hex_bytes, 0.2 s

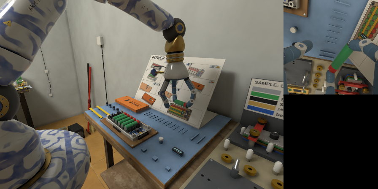R 131 200 478, 9 99 -9, 90 -5 43, 71, tips 0 -43 145, 38 21 145, -39 21 145. Base. Camera 1184, 0 33 94, 100 1 0

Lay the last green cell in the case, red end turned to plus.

92F69E7CF8067784759A080080080080080080080B8077F3800800800
